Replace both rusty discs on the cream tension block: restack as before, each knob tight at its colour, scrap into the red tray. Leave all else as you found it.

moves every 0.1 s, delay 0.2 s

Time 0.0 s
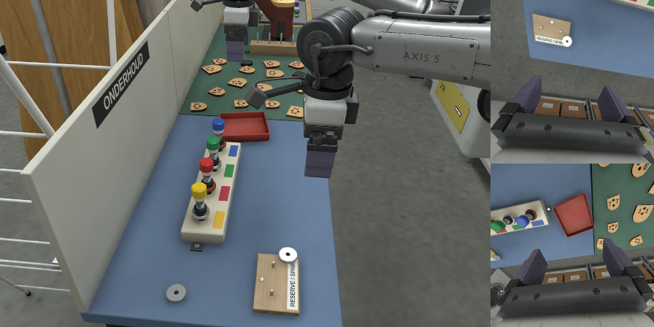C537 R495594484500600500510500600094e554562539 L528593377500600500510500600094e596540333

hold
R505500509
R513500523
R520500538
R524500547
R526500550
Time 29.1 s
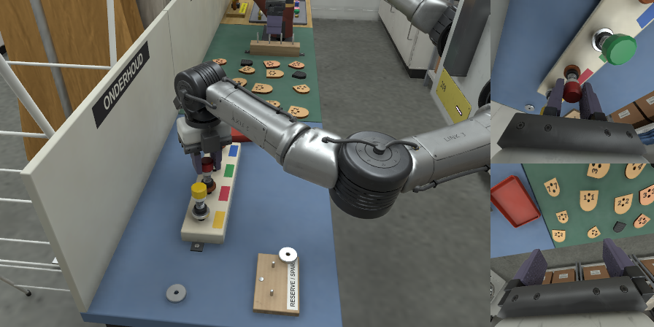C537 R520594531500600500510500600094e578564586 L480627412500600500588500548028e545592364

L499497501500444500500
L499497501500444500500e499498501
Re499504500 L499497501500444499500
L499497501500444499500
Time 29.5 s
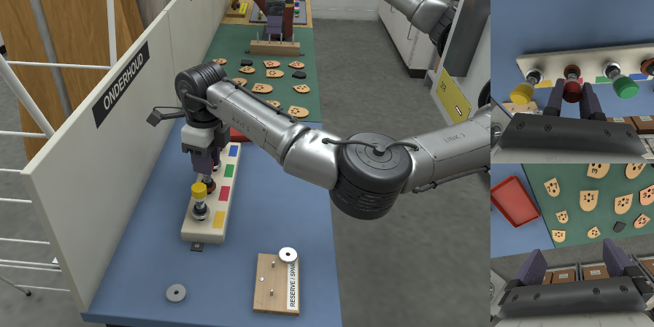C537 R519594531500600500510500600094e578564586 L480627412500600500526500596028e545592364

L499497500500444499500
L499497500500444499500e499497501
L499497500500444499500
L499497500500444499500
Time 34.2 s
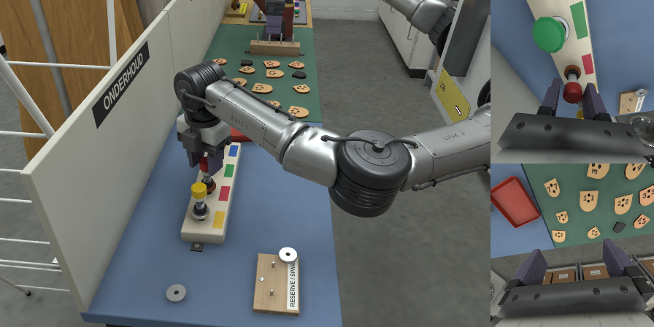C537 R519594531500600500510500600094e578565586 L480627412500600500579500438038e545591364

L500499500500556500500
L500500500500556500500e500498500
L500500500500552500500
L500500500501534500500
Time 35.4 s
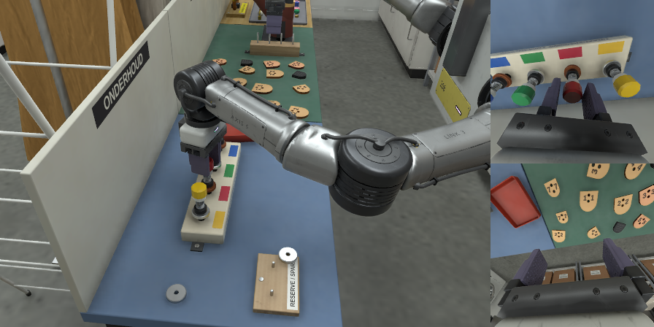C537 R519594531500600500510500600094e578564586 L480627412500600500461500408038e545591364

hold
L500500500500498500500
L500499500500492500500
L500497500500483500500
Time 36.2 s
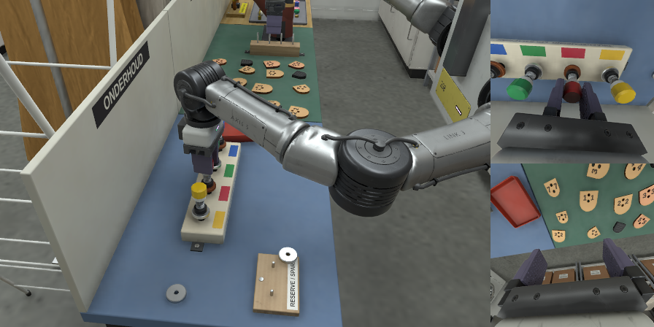C537 R519594531500600500510500600094e578564586 L480627412500600500485500401028e545591364

L500497501500451500500
L500497501500451500500
L500497501500451500500e499498501
L500497501500450500500
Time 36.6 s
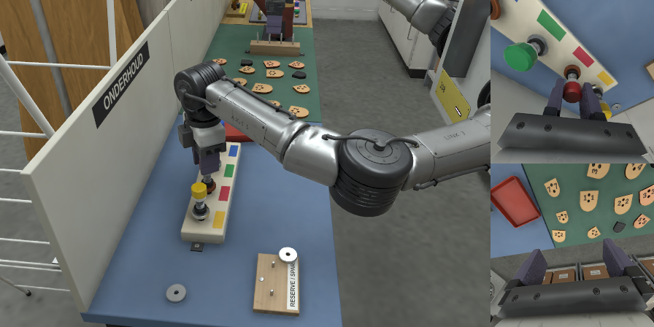C537 R519594531500600500510500600094e578564585 L480627412500600500552500415028e545591364

L500497501500450500500
Re501501500 L500497501500454500500e500498501
L500497501500470500500
hold
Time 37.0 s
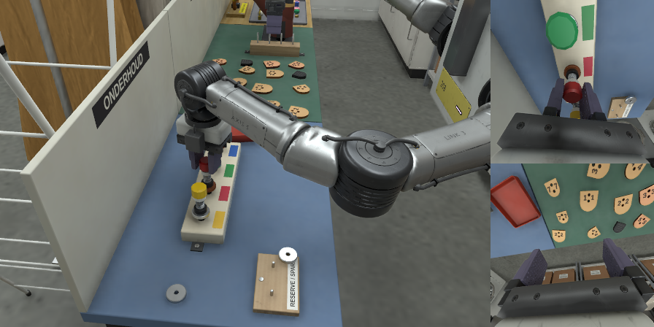C537 R519594531500600500510500600094e578564586 L480627412500600500595500470028e545591364

hold
hold
L499497501500479500500
L499497501500458499500
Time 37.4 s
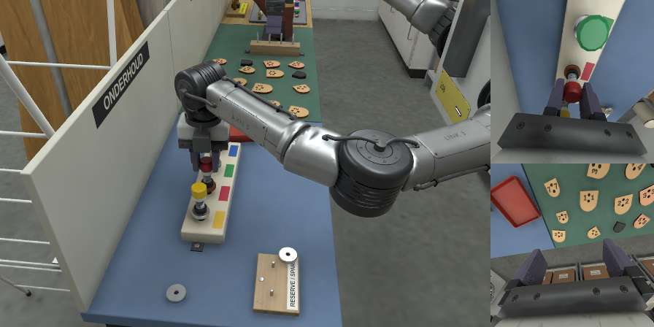C537 R519594531500600500510500600094e578564585 L480627412500600500600500496028e545591364

L499497501500447500500
L499497501500446500500e499498500
Re499503500 L499498500500446499500
L500500500500447499500
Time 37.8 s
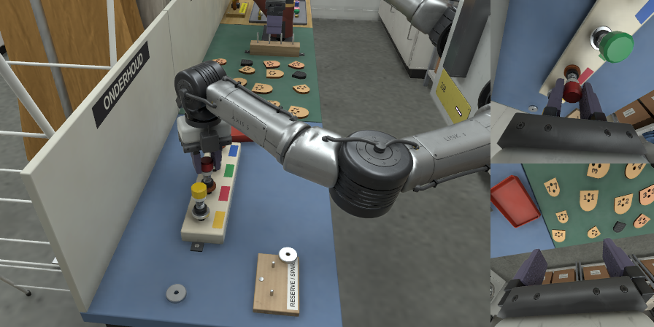C537 R520594531500600500510500600094e578564585 L480627412500600500590500543028e545591364

L500501501500447500500e499501500
L500500500500447500500
L500501500500446500500
L500501500500449500500
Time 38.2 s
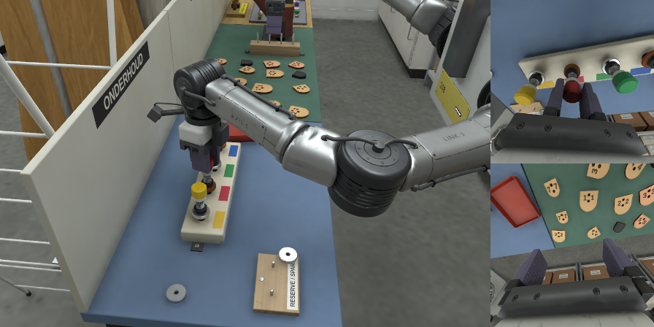C537 R519594531500600500510500600094e578565585 L480626412500600500535500594028e545591364

L500501500500468500500e500499499
hold
L499500500500498500500
hold
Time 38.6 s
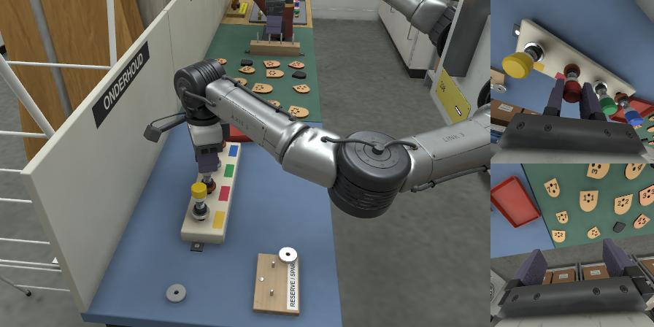C537 R519594531500600500510500600094e578564586 L480626412500600500471500596028e545592364

hold
L501491500500501500500
L504484501500502500500
L517491505500506500500
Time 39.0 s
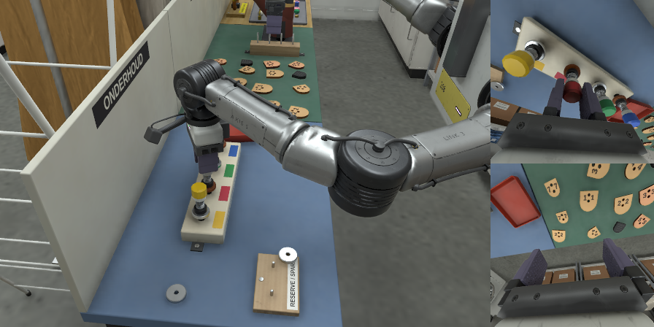C537 R519594531500600500510500600094e578564586 L480626412501600500469500595028e545591364

L532508508500511500500
L541525510500515500500
L542535510500518500500
L540541510500519499500e511519483
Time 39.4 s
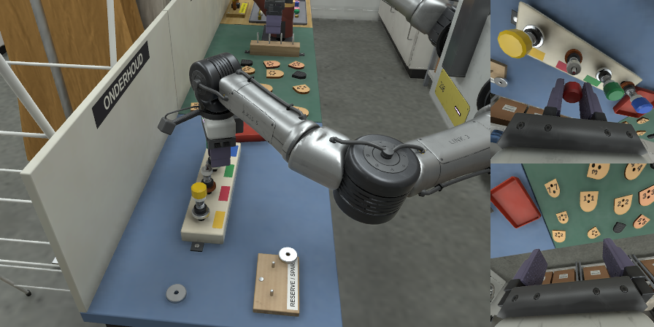C537 R519594531500600500510500600094e578564586 L489625415500600500480500598028e547591360

L537543510500517499500e510518486
L528541507500512499500e508517490
L518536504500508500500
L508525502
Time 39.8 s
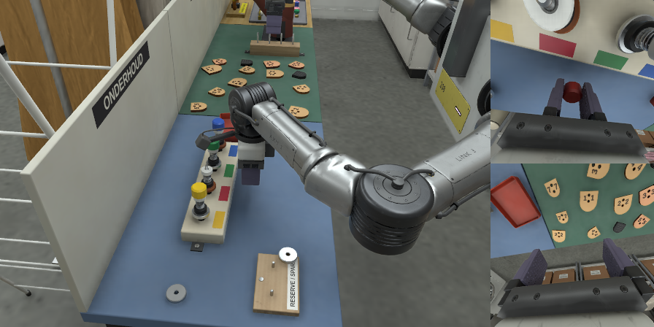C537 R519594531500600500510500600094e578564586 L505642419500600500505500600028e551599353

L502516501
hold
L499502500
hold
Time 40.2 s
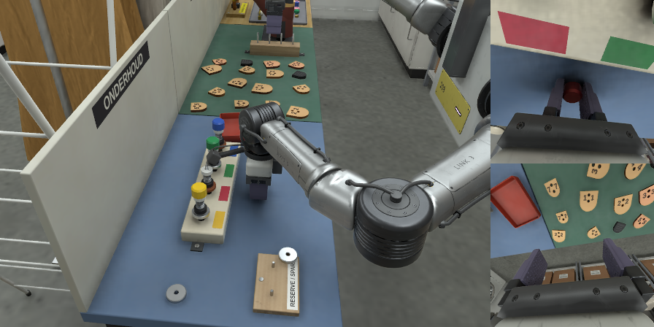C537 R519594531500600500510500600094e578565585 L508651420500600500509500600028e553604352

L500502500
L500502500500500500513
hold
hold
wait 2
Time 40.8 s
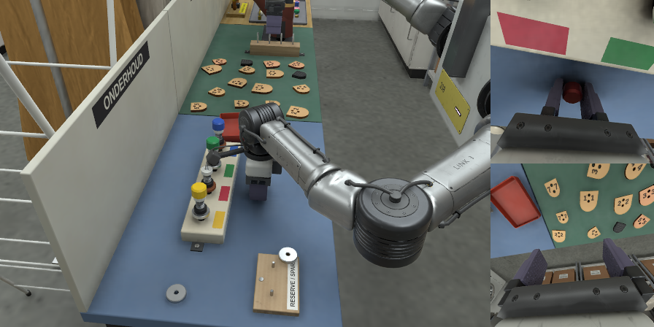C537 R519594531500600500510500600094e578565585 L508652420500600500509500600036e553604352

hold
L500498500
L500491500
L499481500
L497470499
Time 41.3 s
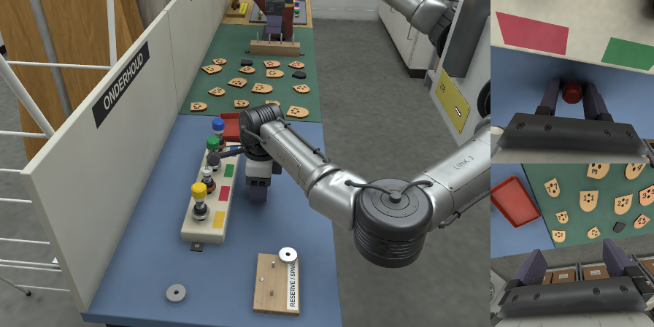C537 R519594531500600500510500600094e578565585 L508651420500600500509500600041e553604352

L493464498
L480462495
L466463491
L457465489
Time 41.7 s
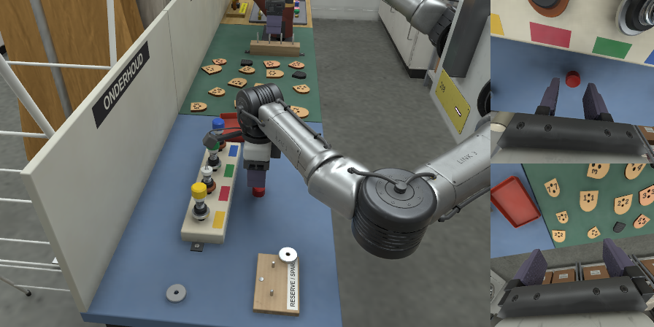C537 R519594531500600500510500600094e578565585 L506638419500600500509500600041e552600352

L455467489e488480519
L457473489e488481522
L462483490e490487521
L476504493e495499512
